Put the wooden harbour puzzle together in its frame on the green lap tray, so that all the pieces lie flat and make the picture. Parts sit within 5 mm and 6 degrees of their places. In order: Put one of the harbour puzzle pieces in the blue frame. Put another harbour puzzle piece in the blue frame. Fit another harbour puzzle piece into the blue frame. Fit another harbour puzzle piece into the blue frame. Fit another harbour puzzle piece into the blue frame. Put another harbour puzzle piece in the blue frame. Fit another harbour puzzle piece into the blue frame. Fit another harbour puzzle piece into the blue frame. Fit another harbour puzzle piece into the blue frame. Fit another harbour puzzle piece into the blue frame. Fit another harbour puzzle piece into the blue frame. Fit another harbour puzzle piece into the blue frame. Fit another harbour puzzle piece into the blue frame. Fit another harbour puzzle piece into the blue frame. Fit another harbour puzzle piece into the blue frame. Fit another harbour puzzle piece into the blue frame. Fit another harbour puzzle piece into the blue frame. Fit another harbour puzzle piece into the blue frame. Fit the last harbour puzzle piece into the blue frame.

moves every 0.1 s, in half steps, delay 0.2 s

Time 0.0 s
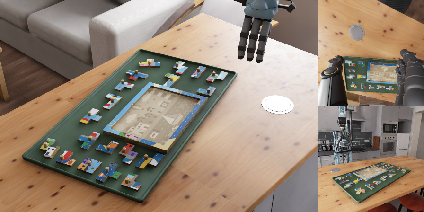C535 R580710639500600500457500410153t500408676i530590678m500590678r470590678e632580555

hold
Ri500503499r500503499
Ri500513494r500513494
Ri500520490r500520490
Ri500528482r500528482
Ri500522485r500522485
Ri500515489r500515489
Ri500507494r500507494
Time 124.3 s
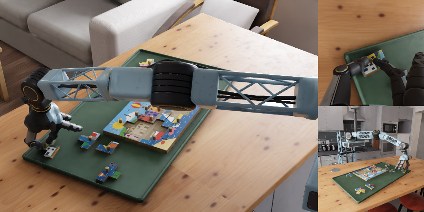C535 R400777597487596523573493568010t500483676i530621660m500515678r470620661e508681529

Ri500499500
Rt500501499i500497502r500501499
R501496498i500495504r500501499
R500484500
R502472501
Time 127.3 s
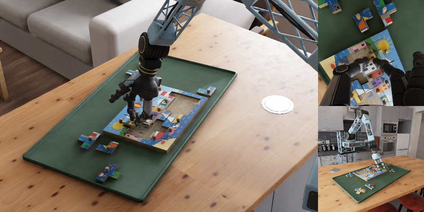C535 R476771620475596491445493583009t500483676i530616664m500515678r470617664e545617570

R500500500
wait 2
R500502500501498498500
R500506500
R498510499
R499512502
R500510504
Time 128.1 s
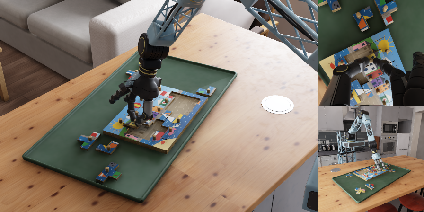C535 R476772620476597491444493583009t500483676i530616664m500515678r470617664e544618570

R500508504
R501506503
R502508501
hold
R500502500
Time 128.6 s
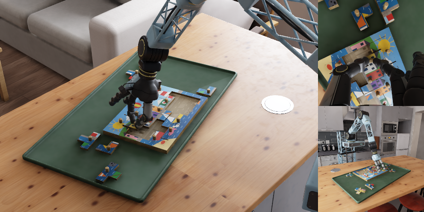C535 R476774621476597491444493583009t500483676i530616664m500515678r470617664e544620571

hold
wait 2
R500498500t500501500m500499500r500502499
Rt500500501m500499500r500501500
R500498500t500499500m500501500
hold
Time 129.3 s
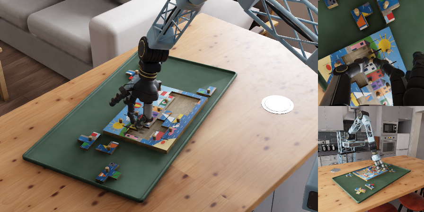C535 R476775621475597491444493583009t500483676i530616664m500515678r470617664e544620572

Rt500499499m500501499r500499501
Rt500498500m500502500
Rt500495500m500505500r500501500
Rt500491500i500504497m500508500r500504496
Rt500491500i500506495m500508500r500506495
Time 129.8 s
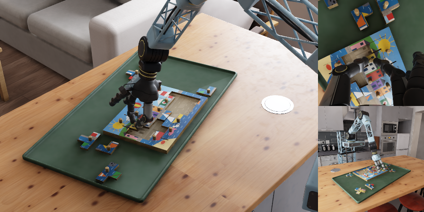C535 R476775621475597491444493583013t500481676i530616664m500517678r470617664e544620571

Ri500506495m500506500r500505496
Ri500505496r500505496
Rr500505495
R500492500r500504496
R500482500r500504496
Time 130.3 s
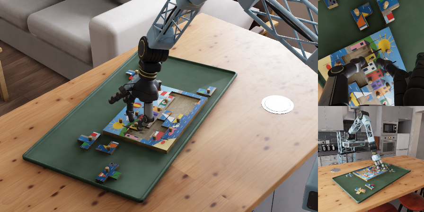C535 R476775621475597491444493583031t500472676i530624658m500526678r470621661e544620572

R481476493501500498500r500503497
R452476482502498497500
R420482469504494493500
R401488459506492490500r500503497
R398494460508494491500r500503497
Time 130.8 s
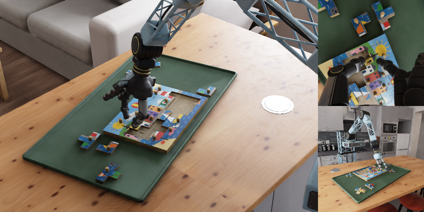C535 R470770618477597492443494582031t500472676i530624657m500526678r470619662e542619568

R405498464507494493500i500500499r500503497
R425502472505496496500r500503497
R446504480504496498500i500501499r500503497
R470504488
R484504492r500505496e488514485
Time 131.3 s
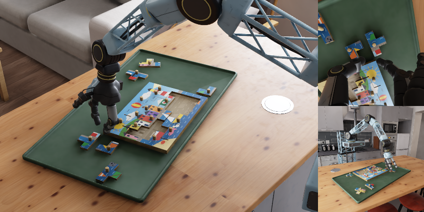C535 R447769610484599496438494579031t500472676i530624657m500526678r470617664e528630553

R492504497r500506495e492508490
R498504499500500500500e495506497
Rr500505496e501500503
Rr500505496
Rr500505496
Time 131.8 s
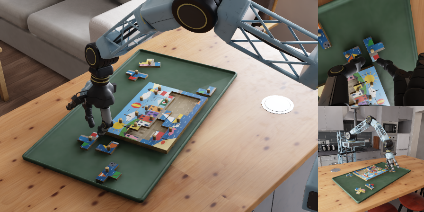C535 R443770608485599496438494578031t500472676i530625657m500526678r470619662e525634551

R500500500r500503497
hold
hold
R498500499t500501500
R490508494t500504500m500496500
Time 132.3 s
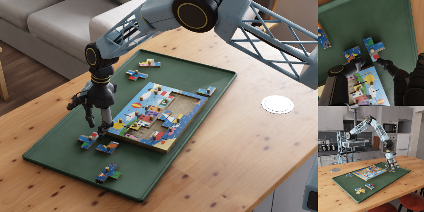C535 R443770608485599496438493578031t500472676i530625657m500526678r470624658e525634551

R480516490t500505500m500495500
R475524487t500505500
R477526488t500505500m500495500
R485526490t500505500m500495500
R490518494502500501500t500505500m500495500
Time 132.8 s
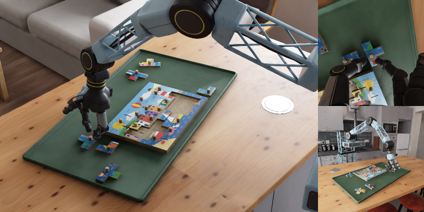C535 R439774606485599496438494578022t500476676i530625657m500522678r470624657e523637550

Rt500505500m500495500
Rt500505500m500495500
Rt500505500m500495500
Rt500502500m500499500
Rt500502499i500497502m500497498r500498502
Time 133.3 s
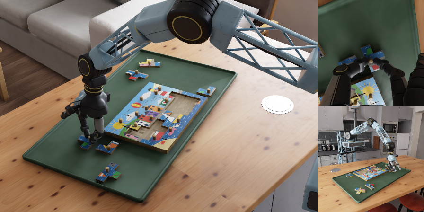C535 R437777605485599497438493578010t500482676i530625657m500515678r470624657e522641550

Ri500495504r500495504
Rt500503499i500494505m500495498r500494505
Ri500495504r500494504
R500498500i500496504r500496503
R500486500
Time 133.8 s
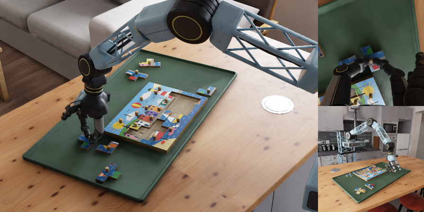C535 R437777605485599497438493578009t500483676i530620661m500515678r470620661e522641550

R502472501
R506460506500496500500i500501499r500499501
R516458512500492500500
R532468527500482500500
R552480542498472499500
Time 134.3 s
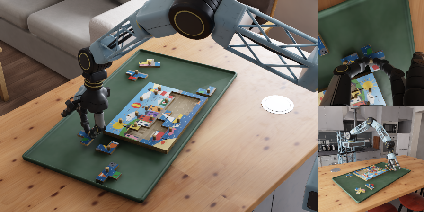C535 R438771606485599497436493577009t500483676i530617664m500515678r470616664e523637549

R570490558498462499500
R581496567500454500500
R590500571500448500500
R594498576500446500500e549484573
R596500577498446499500e548490570
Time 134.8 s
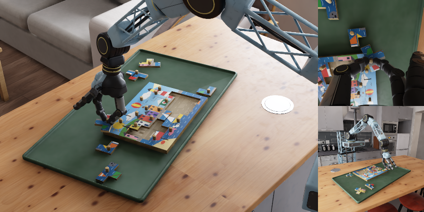C535 R455767619487599492415493552009t500483676i530616665m500515678r470616664e532630561

R595498578498448499500
R596500577498446499500
R596500577500446500500
R596500577500446500500
R594500576500446500500
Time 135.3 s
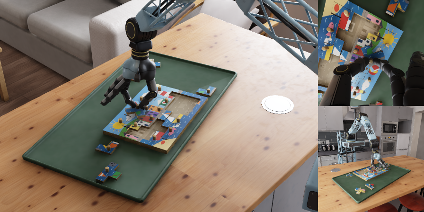C535 R480767639492599486400493505009t500483676i530616665m500515678r470616664e545627580

R596500577500446500500
R593500575500448500500e546508548
R583500566500454500500
R569500555501460498500
R550502541501470498500
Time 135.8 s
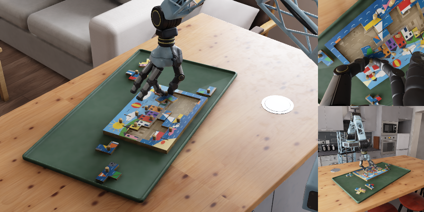C535 R505767659499599484410492458009t500483676i530616665m500515678r470616664e559627596

R535506527501482498500
R519512514500490500500
R509516508500494500500
R503514502
R500510500
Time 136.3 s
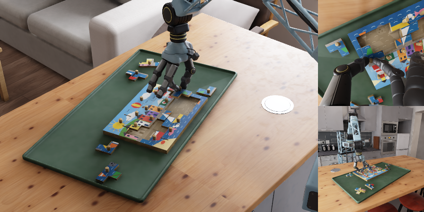C535 R516769667503599485420493440009t500483676i530616665m500515678r470616664e566629602

hold
hold
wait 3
R501502498
R504506498501498498500
R504508498
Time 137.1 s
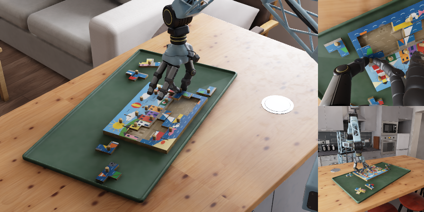C535 R516771667503599485420493440009t500483676i530616665m500515678r470616664e565631603

R501508498
R501508498
R500508500
R500508500
R499508502
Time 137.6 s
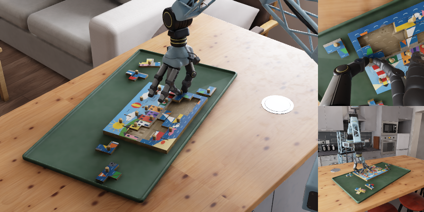C535 R517773667504599485421494439009t500483676i530616665m500515678r470616664e565632603

R501510503
R501508503
R501506503
hold
hold
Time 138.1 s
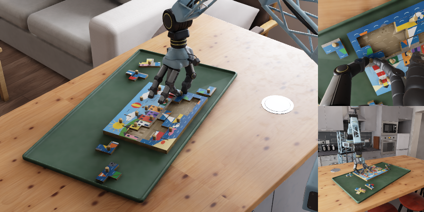C535 R517775667504599485421494439008t500484676i530616665m500515678r470616664e565633604

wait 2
R500502500t500501500i500502498m500498500
R500498500t500499500i500501500m500499500
Rm500501500
Rt500499500i500501499
Rt500499500i500500501m500501500
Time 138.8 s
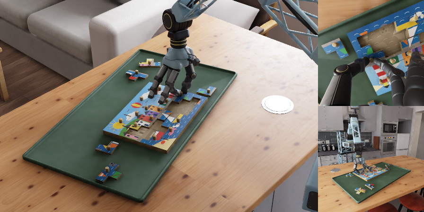C535 R517774667504599485421494439010t500483676i530615665m500516679r470616664e565633604

Rt500498500i500498502m500501500
Rt500495500i500501500m500505500r500501500
Rt500491500i500506495m500508500r500504497
Rt500490500m500509500r500506495
Rm500506500r500505495
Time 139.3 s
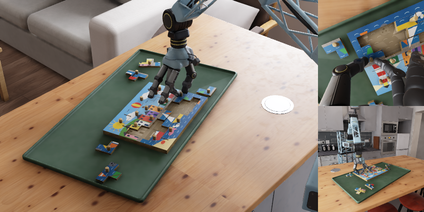C535 R517774667504599485421494439016t500480676i530614666m500519679r470617663e565633604

Rt500494500i500505496r500508493
Ri500505496
R500498500i500505496r500505496
R500490500i500505496r500502498
R499480502
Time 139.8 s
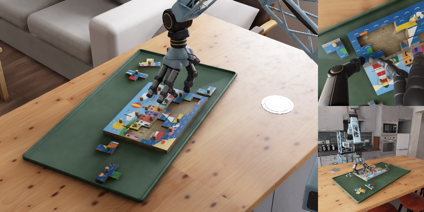C535 R517774667504599485421494439032t500471676i530621661m500526679r470624658e565633604

R497476505500506500500t500501500r500501499
R495480511498514499500i500502498
R491488525495530497500
R486494541493548496500
R479498556490566496500i500503497
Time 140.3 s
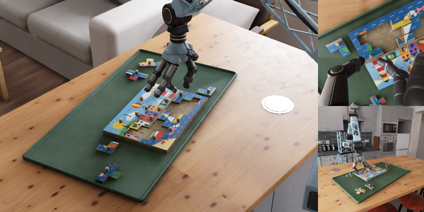C535 R516770669503599484417494445033t500471676i530623659m500527679r470625657e565631603

R478500562489576498500
R475502570487584499500
R473502573487590501500
R473502573488592504500
R476500572487592506500
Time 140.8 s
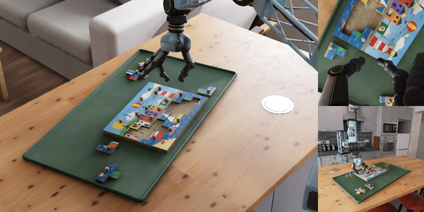C535 R510769684493597476401494508032t500471676i530622659m500527679r470625657e565646610

R474500571487592509500
R473502573491592511500
R473500573494592513500e509506508
R474500568494592513500e503494499
R471500569497592512500
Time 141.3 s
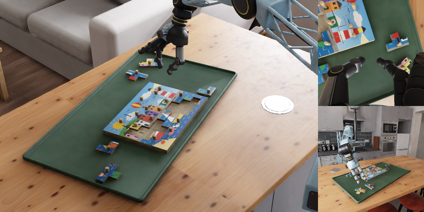C535 R502769703468593482440495580032t500471676i530622659m500527679r470625657e570661618

R472502567500592514500
R474502560503582514500
R478502550504570509500
R484504537505552508500
R489506526504534505500
